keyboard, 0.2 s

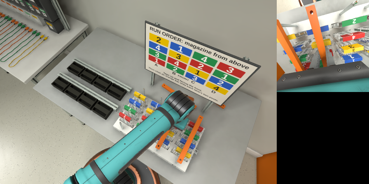R 121 747 229, 0 100 0, -84 0 54, 19. Base. Camera 905, -3 88 48, 100 3 0

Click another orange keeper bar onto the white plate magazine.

> x19
